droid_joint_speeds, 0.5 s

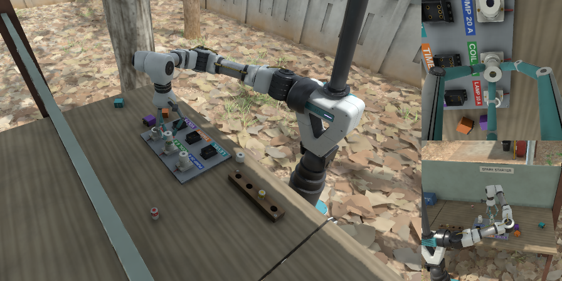R joints 110 68 -79 94 -86 108 -121, 539 -370 105, 1 0 -100, 85 -53 1, 29, tips 0 -19 199, 19 12 199, -18 11 199. Torso joints 205. Base. Camera 897 378 775, -46 -60 -65, -80 60 1

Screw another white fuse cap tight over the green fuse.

[-0.05, 0.01, -0.01, 0.02, -0.02, -0.05, 0.04, 0.92, 0.000, 0.000, 0.000, 0.000, 0.000, 0.000, 0.000, 0.000, 0.000, 0.000, 0.000, 0.000, 0.000]
